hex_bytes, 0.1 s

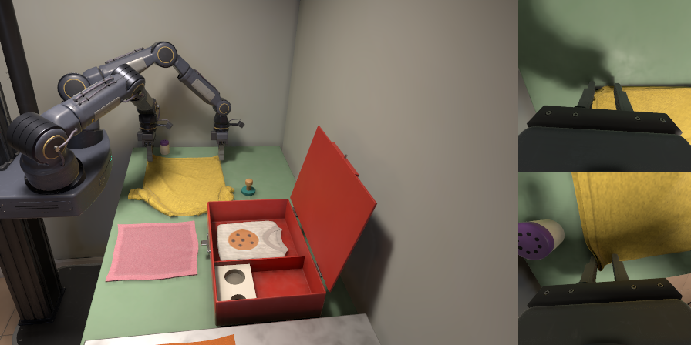R -413 791 1412, 2 99 -14, 16 -14 -98, 27. L -112 790 1462, 2 99 -14, 16 -14 -98, 34. Base. Camera 815, 4 51 86, 100 -7 0

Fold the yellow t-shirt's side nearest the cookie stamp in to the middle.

800800800800800800B0D800800800800800800AFD800800800
